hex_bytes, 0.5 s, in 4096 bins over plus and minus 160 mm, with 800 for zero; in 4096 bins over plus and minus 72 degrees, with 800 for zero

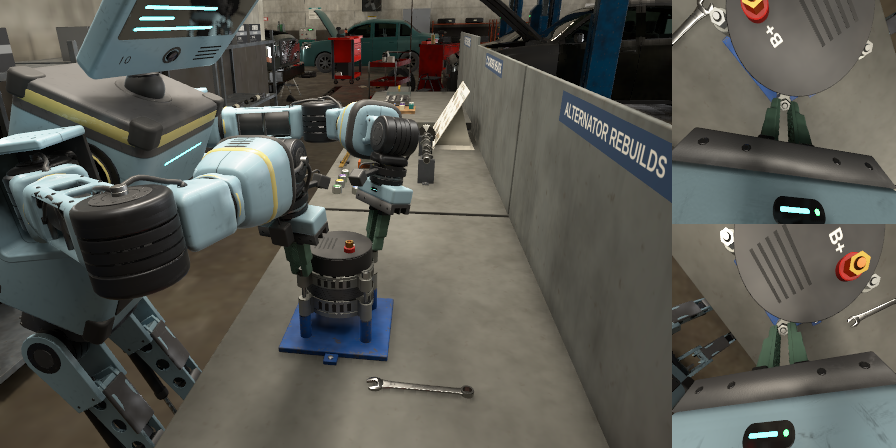R -70 398 770, 10 98 18, 89 -1 -45, 12. L 67 398 870, -18 98 -11, -53 0 85, 12. Base. Camera 1397, -1 38 92, 100 2 0

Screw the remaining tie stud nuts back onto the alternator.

80E7CD8057067F6CB4FF18067E880275D803AE1FFF800800800
